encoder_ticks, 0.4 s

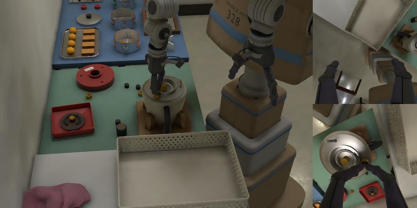R joints 108 10 -109 97 -72 14 144, 384 -117 189, 0 0 -100, 85 53 0, 2, tips 0 -10 144, 0 8 144. L joints 149 27 -119 114 -70 46 -98, 332 223 381, 0 0 -100, 0 -100 0, 126, tips 0 75 146, 0 -74 147. Torso joints 480. Base. Camera 1102 774 1103, -47 -59 -65, -78 63 0
3275,2157,809,3146,1226,2205,3691,2,0,-10,144,0,8,144,3742,2354,694,3343,1250,2567,931,126,0,75,146,0,-74,147,480,0,0,2048

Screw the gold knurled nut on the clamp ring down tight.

3316,2146,750,3160,1288,2235,3086,11,0,-15,146,0,14,146,3741,2353,694,3343,1250,2566,931,126,0,75,146,0,-74,147,480,0,0,2048
